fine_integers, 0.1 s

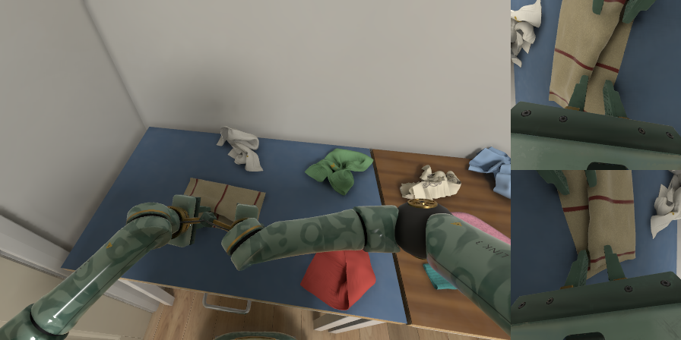R 410 38 808, 59 11 -80, 81 -14 57, 28. L 428 139 806, 52 -29 -81, -81 13 -57, 26. Base. Head 0 52. Camera 135 0 1383, 62 0 -79, 0 -100 0
41023,3754,80840,20135,18060,7737,2755,42814,13876,80551,-17319,21748,-8460,2572,0,0,0,16,9072

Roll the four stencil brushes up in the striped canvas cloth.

41054,3761,80599,20134,18062,7736,2755,42822,13876,80504,-17320,21748,-8459,2585,-3,-8,3,16,9082
